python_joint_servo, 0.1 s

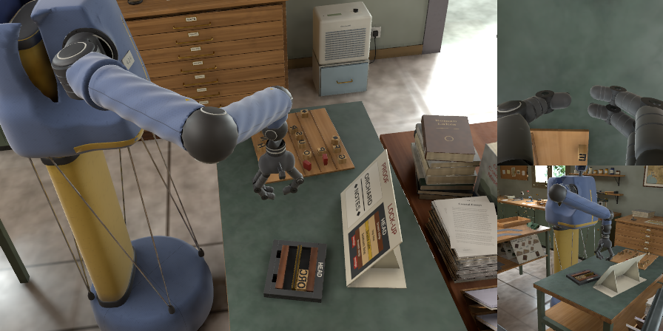R joints 101 50 -121 123 -67 -7 -27, 602 -283 56, 1 0 -100, -99 -13 -1, 26, tips 0 -25 159, 15 24 160, -15 23 160. Torso joints 783. Camera 592 -1601 1289, -5 77 -64, 100 0 -7
arm.servo_j([1.768, 0.867, -2.113, 2.153, -1.177, -0.114, -0.466])
arm.gripper.move(0.026)
arm.move_thumb(0.000, -0.025, 0.159)
arm.move_index(0.015, 0.024, 0.160)
arm.move_middle(-0.015, 0.023, 0.160)
torso.move(0.783)

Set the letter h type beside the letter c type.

arm.servo_j([1.750, 0.767, -2.088, 2.180, -1.174, -0.121, -0.397])
torso.move(0.781)
